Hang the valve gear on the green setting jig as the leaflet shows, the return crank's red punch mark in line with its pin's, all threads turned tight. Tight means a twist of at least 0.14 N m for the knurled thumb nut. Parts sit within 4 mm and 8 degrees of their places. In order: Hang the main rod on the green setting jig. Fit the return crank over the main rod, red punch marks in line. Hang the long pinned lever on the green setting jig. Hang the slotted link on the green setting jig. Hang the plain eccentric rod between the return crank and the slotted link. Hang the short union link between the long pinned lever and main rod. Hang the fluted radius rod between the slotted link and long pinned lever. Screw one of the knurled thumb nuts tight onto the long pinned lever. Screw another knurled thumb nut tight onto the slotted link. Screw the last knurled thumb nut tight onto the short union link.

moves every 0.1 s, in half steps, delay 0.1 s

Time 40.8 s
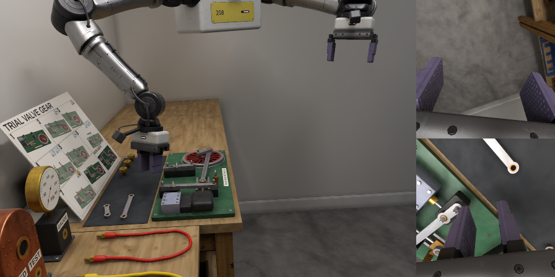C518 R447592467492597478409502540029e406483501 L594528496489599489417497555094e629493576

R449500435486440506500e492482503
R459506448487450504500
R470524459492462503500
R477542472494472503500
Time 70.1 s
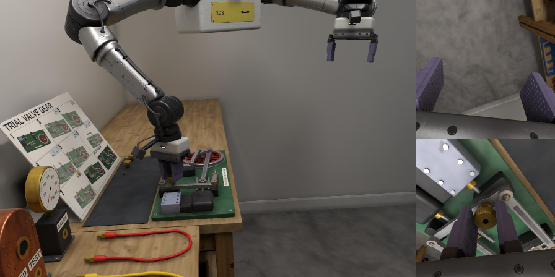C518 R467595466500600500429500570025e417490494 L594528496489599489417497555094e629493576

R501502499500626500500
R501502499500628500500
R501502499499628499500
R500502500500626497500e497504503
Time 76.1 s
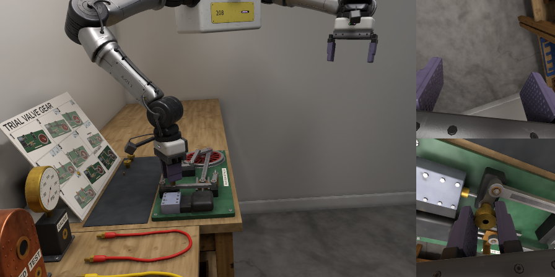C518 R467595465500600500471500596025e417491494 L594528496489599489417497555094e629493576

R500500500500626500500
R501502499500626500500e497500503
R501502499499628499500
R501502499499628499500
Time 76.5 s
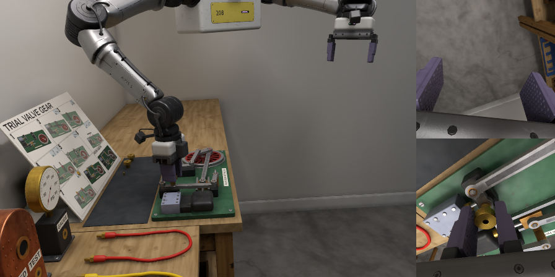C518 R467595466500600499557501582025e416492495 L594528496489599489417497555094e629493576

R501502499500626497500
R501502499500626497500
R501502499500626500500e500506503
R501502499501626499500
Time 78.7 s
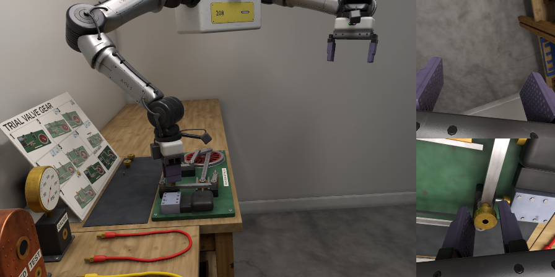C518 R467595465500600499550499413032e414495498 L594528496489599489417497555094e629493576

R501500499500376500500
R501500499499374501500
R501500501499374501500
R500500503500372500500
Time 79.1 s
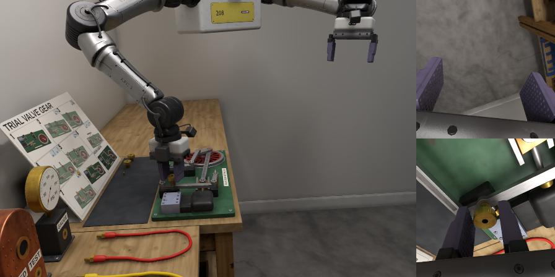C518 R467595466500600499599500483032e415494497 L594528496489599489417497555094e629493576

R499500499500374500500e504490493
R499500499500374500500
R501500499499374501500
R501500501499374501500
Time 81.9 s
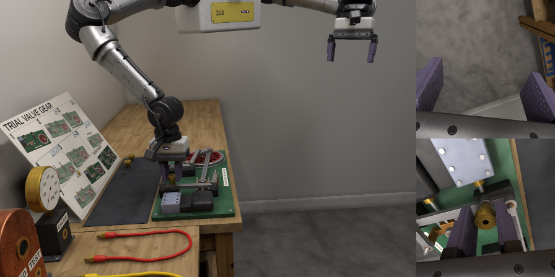C518 R467595465500600500407500538025e418490493 L594528496489599489417497555094e629493576

R500500500501628499500
R500500500500628500500e497502503
R500500500500626500500
R500500500501626499500
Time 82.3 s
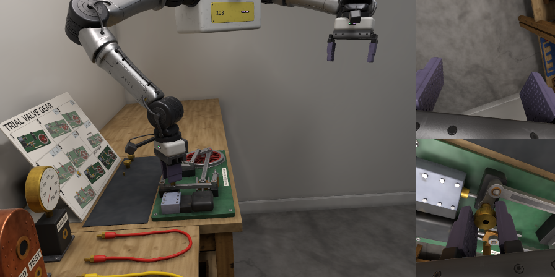C518 R467595465500600500471500596025e417491494 L594528496489599489417497555094e629493576

R500500500500626497500
R500500500499626499500
R501500499500626500500e499502501
R501500499501628499500
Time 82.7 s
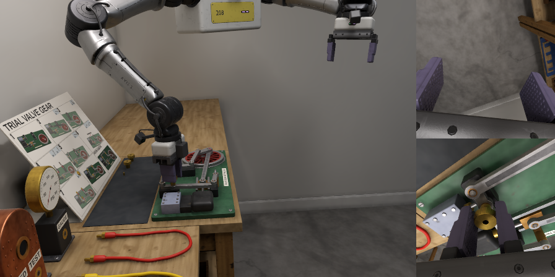C518 R467595466500600499557500582025e416492495 L594528496489599489417497555094e629493576

R501500499501628499500
R501500499500626500500
R501500499501626499500
R500500500500626497500e496502504
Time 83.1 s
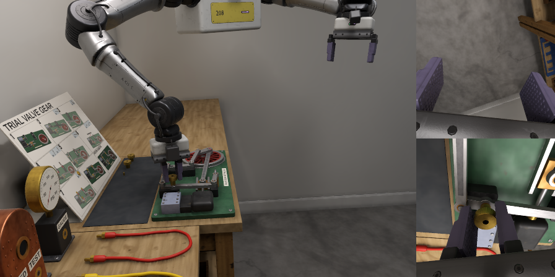C518 R467595466500600499600500507025e415494496 L594528496489599489417497555094e629493576

R500500500499626499500
R500500500499626499500
R499500499500626497500
R499500499500624497500
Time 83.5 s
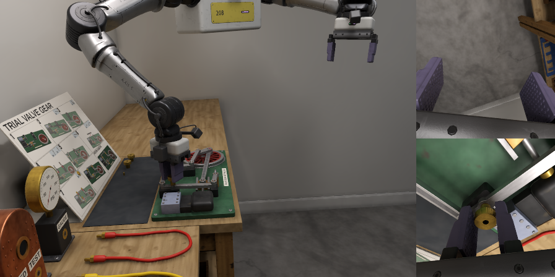C518 R467596466500600499568500427025e415495497 L594528496489599489417497555094e629493576

R499500499499610499500e499502501
R499500499500588500510
R499500499500550500506
hold
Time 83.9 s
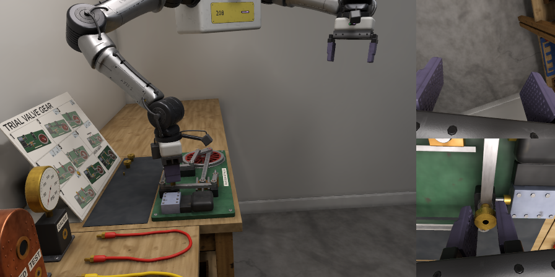C518 R467596466500600500513500401025e415496498 L594528496489599489417497555094e629493576

hold
R500500500500500500500
hold
R501500501500496500500
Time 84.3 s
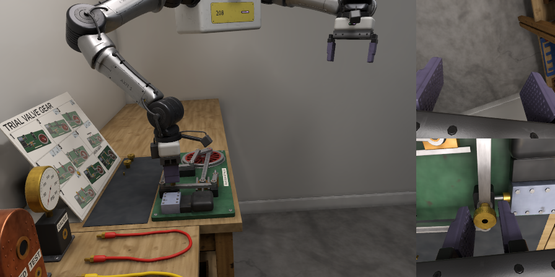C518 R467596465500600500512500401031e415496498 L594528496489599489417497555094e629493576

R500500500500468500500
R500500500500436500500
R500500500500406500500
R500500500499386501500
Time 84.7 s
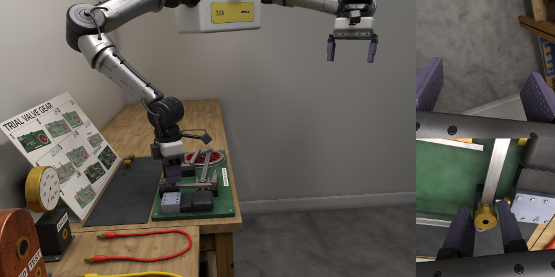C518 R467596465500600500550500413031e415495498 L594528496489599489417497555094e629493576

R500500500499376501500e504490493
R500500500500374500500
R499500499500374500500
R500500500500374500500
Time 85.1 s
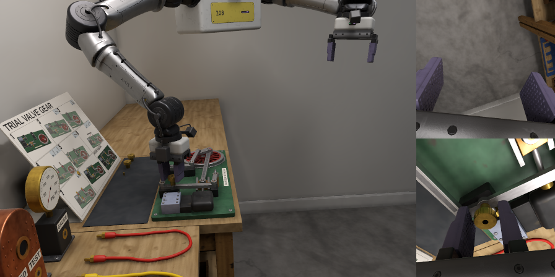C518 R467596465500600499599500483031e415494497 L594528496489599489417497555094e629493576

R500500500500374500500
R500500500500374500500e508494491
R500500500499374501500
R503500500499372501500
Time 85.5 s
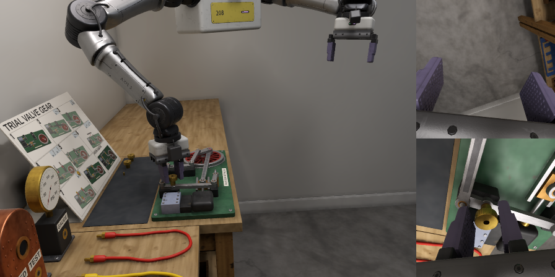C518 R467596465501600499575500566031e416492496 L594528496489599489417497555094e629493576

R501500501499372501500
R500500500500374500500
R499500499500374500500e503490494
R500500500499374501500
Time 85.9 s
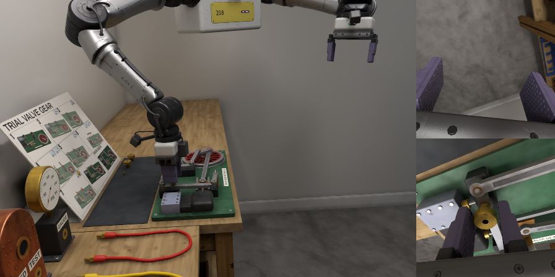C518 R467596465501600500495501600031e417492495 L594528496489599489417497555094e629493576

R500500500499374501500
R500500500500374500500
R500500500500374500500
R500500500499374501500e508490491
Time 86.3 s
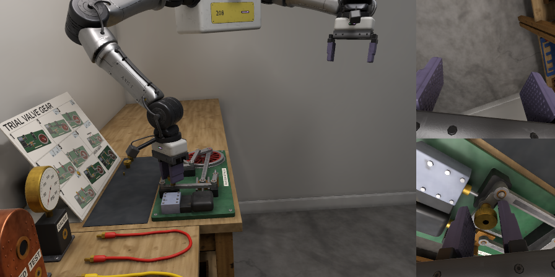C518 R467596465501600500419501559031e417491494 L594528496489599489417497555094e629493576

R500500500499372501500
R500498500499376501500
R499500501500392500500
R500500500500414500469
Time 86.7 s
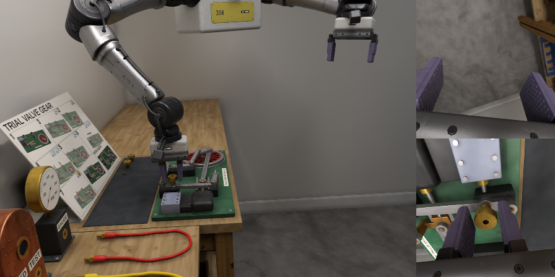C518 R467596466500600500402500478031e419489493 L594528496489599489417497555094e629493576

R500500497500450500500
R500500500
hold
hold
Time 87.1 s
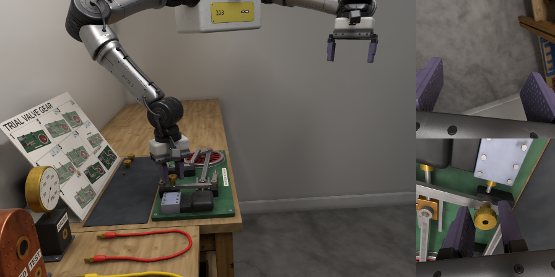C518 R467596465500600500410500457026e419489493 L594528496489599489417497555094e629493576

hold
hold
hold
R500500500500532500500
R500500500500566500500
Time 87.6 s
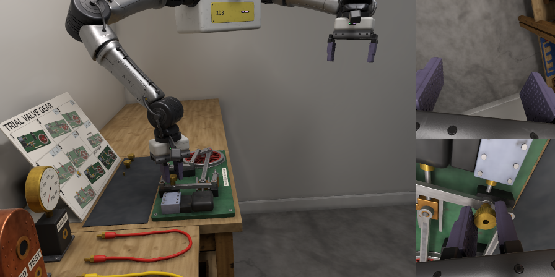C518 R467596465500600500407500464025e419489493 L594528496489599489417497555094e629493576

R500500500500596500500
R500500500500614500500e499502501
R500500500501624499500
R500500500501626499500
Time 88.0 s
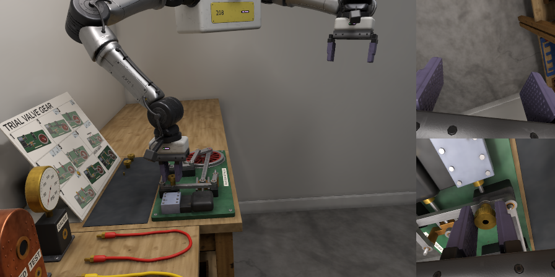C518 R467596465500600500407500538025e418490493 L594528496489599489417497555094e629493576

R500500500501626499500
R500500500500626500500
R500500500500626500500e499502501
R500500500501628499500
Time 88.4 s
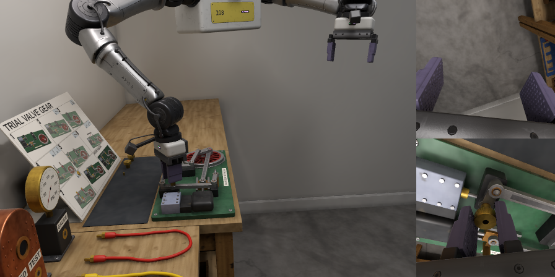C518 R467596466500600500471501596025e417491494 L594528496489599489417497555094e629493576

R500500500501628499500
R500500500500626500500
R500500500500626500500
R500500500500626500500
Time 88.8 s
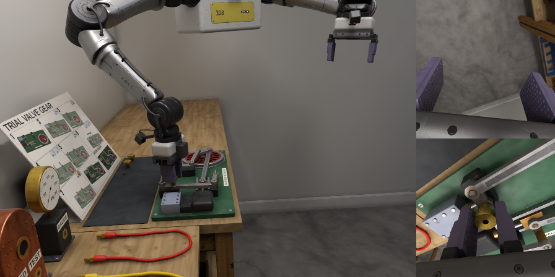C518 R467596466500600499557500582025e416493496 L594528496489599489417497555094e629493576

R500500500500626500500e499502501
R500500500500626497500
R500500500500628497500
R500500500500626500500
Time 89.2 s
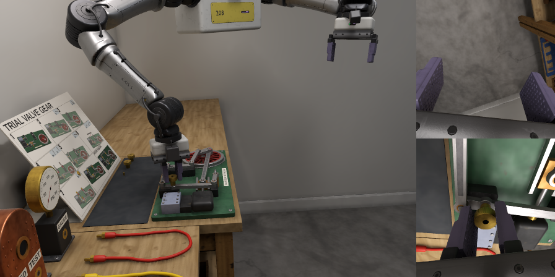C518 R467596466500600499600500507025e416494496 L594528496489599489417497555094e629493576

R500500500501626499500
R500500500501626499500e500506503
R500502500501628499500
R500502500500624500500
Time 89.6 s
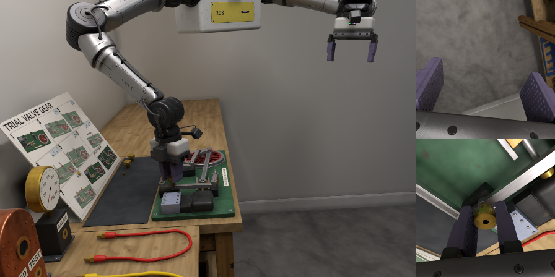C518 R467596466500600499568500427025e415495497 L594528496489599489417497555094e629493576

R500500500500608500500
R500500500499586499510
R500500500499552499506
hold
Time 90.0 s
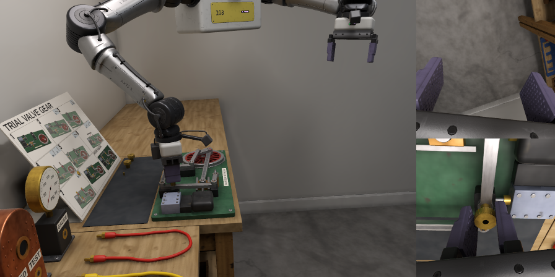C518 R467596466500600499513499401025e414496498 L594528496489599489417497555094e629493576

hold
hold
hold
R500502500500496500500
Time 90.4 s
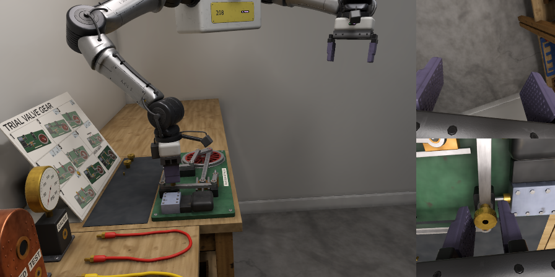C518 R467596465500600499512499401031e414496498 L594528496489599489417497555094e629493576

R500500500500474500500e504494493
R500500500500446500500
R500498497500414500500
R500500500500390503500
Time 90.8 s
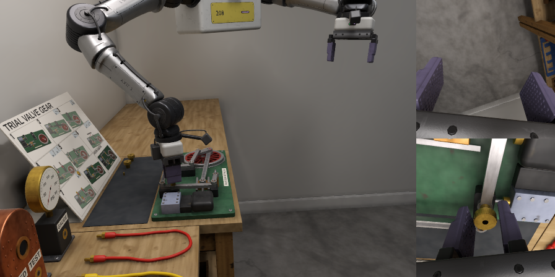C518 R467596465500600499545499411031e415495497 L594528496489599489417497555094e629493576

R500500500499378501500
R500500500500374500500
R500500500500372500500e504490493
R501500499500372500500
